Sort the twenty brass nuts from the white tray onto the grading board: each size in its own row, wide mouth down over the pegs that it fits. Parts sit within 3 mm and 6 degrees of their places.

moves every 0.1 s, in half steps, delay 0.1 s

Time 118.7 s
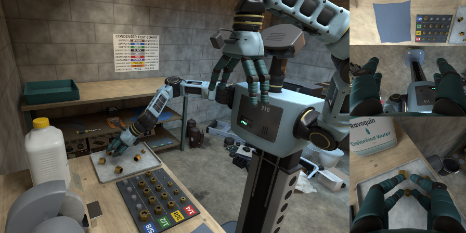C523 R440629451429570489485500599010t519486631i519513631m481515632r481484632e504572529 L538533370500600500449500586112t519566631i519434631m481434631r481566631e607511373

R599496450500452500500r500504499
R601500449500452500500e509496520
R601500449500452500500r500505499e505492515
R603500448499450498500r500505498
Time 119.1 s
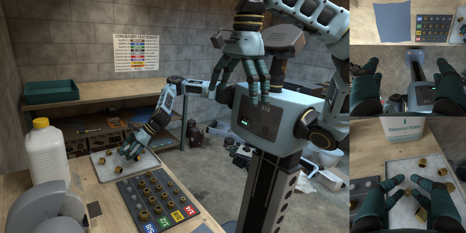C523 R457628442435570470458500591011t519487631i519513631m481515632r481485632e505571532 L538533370500600500449500586112t519566631i519434631m481434631r481566631e607511373

R603500448499450498500m500496498
R601498449499452498500r500505498
R601498449500452500500m500495498r500505498
R601500449500452500500m500495498
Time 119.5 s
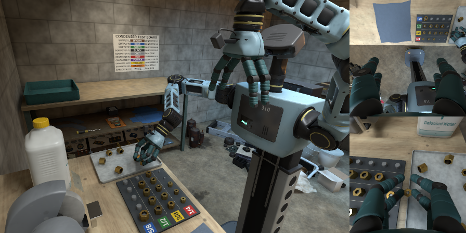C523 R474628433446570453434500575011t519487631i519513631m481515632r481485632e506571533 L538533369500600500448500586112t519566631i519434631m481434631r481566631e607511373

R598504450497452499500r500505498
R589510455499456498500m500494498r500506498
R569522468499466498500
R550530478500476500500
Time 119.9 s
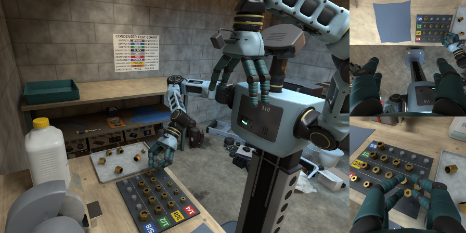C523 R491629425461570440416500555011t519487631i519513631m481515631r481485631e505572531 L538533369500600500449500586112t519566631i519434631m481434631r481566631e607511373

R528526489
hold
Rm500493497
Rr500507498
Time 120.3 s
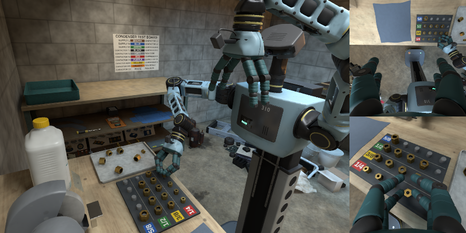C523 R495633422465570437412500548011t519487631i519513631m481515631r481485631e504574530 L538533369500600500449500586112t519566631i519434631m481434631r481566631e607511373

hold
hold
hold
Rt500498500i500502500m500495498r500506497
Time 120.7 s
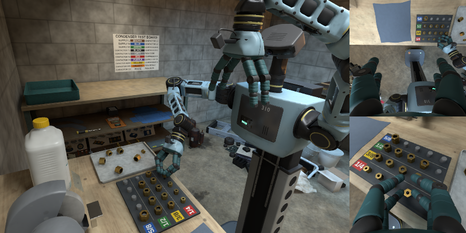C523 R495633422466570437412500548011t519487631i519513631m481514631r481485632e504574530 L538533369500600500449500586112t519566631i519434631m481434631r481566631e607511373

R502500499500498500500e497490499
R503502501500494500500e500492500
R503506501
R503510501
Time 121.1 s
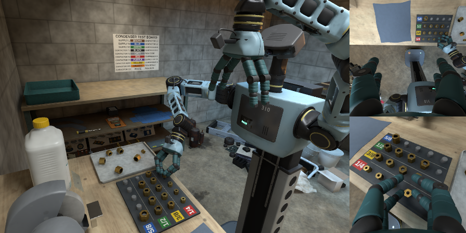C523 R495634422467570436411500546014t519485631i519515631m481515631r481486631e504573530 L538533369500600500448500586112t519566631i519434631m481434631r481566631e607511373

R503512501
R502512499r500505498
R502512499
R502508499
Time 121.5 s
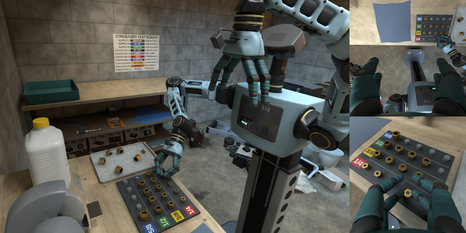C523 R495636422467570436411500546015t519485631i519515631m481515631r481485631e504574530 L538533369500600500449500586112t519566631i519434631m481434631r481566631e607511373

Rm500495498
hold
Rr500505499
hold
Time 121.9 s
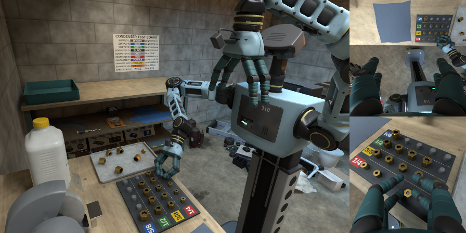C523 R495637422467570436411500546015t519485631i519515631m481515631r481485631e504575530 L538533369500600500449500586112t519566631i519434631m481434631r481566631e607511373

Rt500497500i500503500m500499499r500501499
Rt500486500i500514500m500512499r500488499
R503494501m500514499r500486499
R499472504m500515500r500485500
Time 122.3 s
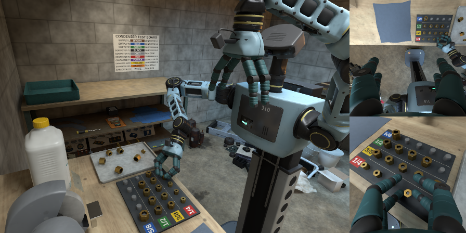C523 R495636422467570436411500546033t519475632i519524631m481522630r481478630e504574530 L538533369500600500449500586112t519566631i519434631m481434631r481566631e607511373

R492444509500498500500m500508501r500492501
R467442534500494500500
R438462564500488500500
R415486588500484500500
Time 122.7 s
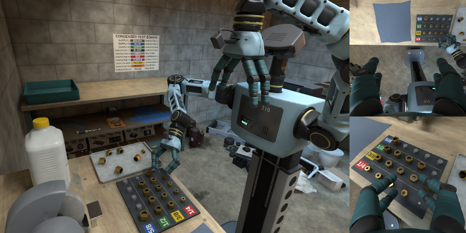C523 R490629427470570435410500543042t519471631i519529631m481530631r481470631e508571537 L538534369500600500449500586112t519566631i519434631m481434631r481566631e607511373

R405494597498482501500
R404498600490482503500
R406498599479482507500
R416502592472486511500
